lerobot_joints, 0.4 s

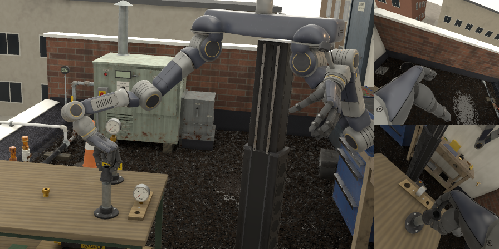R joints 27 56 -24 27 41 -111 -142, 501 -326 182, 0 -1 -100, -62 79 -1, 23, tips 15 28 124, 24 65 125, 6 66 125, -9 40 63, -21 40 57. L joints 87 47 -45 127 58 -96 78, 423 344 488, 50 -56 -66, -60 -78 20, 96, tips 15 12 123, 21 -106 124, 4 -106 125, -13 -107 122, -28 -104 102. Torso joints 830. Base. Camera 1568 770 803, -78 -55 -28, -59 81 5
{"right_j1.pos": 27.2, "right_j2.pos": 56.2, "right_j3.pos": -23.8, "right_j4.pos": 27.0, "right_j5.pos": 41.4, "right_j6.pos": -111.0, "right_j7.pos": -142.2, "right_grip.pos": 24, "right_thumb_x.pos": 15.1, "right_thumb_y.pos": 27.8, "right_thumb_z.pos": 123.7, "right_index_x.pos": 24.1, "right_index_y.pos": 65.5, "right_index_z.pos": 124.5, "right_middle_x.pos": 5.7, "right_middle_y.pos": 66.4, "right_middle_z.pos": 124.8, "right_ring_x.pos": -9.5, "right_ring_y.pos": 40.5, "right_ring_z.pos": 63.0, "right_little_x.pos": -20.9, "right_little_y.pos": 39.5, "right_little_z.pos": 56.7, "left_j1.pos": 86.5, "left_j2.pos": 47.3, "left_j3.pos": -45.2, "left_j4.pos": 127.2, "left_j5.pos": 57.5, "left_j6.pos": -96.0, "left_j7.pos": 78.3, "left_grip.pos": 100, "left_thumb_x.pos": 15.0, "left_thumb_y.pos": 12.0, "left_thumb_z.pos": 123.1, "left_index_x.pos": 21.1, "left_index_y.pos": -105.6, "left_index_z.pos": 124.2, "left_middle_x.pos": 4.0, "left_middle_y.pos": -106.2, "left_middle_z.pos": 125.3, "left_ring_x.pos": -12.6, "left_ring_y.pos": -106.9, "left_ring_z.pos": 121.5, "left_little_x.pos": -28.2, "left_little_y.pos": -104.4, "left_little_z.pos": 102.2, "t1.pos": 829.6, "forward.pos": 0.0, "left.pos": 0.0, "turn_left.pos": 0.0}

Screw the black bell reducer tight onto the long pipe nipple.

{"right_j1.pos": 34.4, "right_j2.pos": 38.2, "right_j3.pos": -10.1, "right_j4.pos": 55.8, "right_j5.pos": 42.7, "right_j6.pos": -100.9, "right_j7.pos": -99.4, "right_grip.pos": 8, "right_thumb_x.pos": 17.1, "right_thumb_y.pos": 48.3, "right_thumb_z.pos": 117.3, "right_index_x.pos": 22.4, "right_index_y.pos": 57.1, "right_index_z.pos": 122.6, "right_middle_x.pos": 5.4, "right_middle_y.pos": 55.9, "right_middle_z.pos": 120.8, "right_ring_x.pos": -10.4, "right_ring_y.pos": 40.4, "right_ring_z.pos": 58.4, "right_little_x.pos": -21.0, "right_little_y.pos": 40.6, "right_little_z.pos": 53.6, "left_j1.pos": 86.5, "left_j2.pos": 47.3, "left_j3.pos": -45.2, "left_j4.pos": 127.1, "left_j5.pos": 57.5, "left_j6.pos": -95.9, "left_j7.pos": 78.2, "left_grip.pos": 100, "left_thumb_x.pos": 15.0, "left_thumb_y.pos": 12.0, "left_thumb_z.pos": 123.1, "left_index_x.pos": 21.1, "left_index_y.pos": -105.6, "left_index_z.pos": 124.2, "left_middle_x.pos": 4.0, "left_middle_y.pos": -106.2, "left_middle_z.pos": 125.3, "left_ring_x.pos": -12.6, "left_ring_y.pos": -106.9, "left_ring_z.pos": 121.5, "left_little_x.pos": -28.2, "left_little_y.pos": -104.4, "left_little_z.pos": 102.2, "t1.pos": 829.6, "forward.pos": -0.1, "left.pos": 0.0, "turn_left.pos": 0.0}
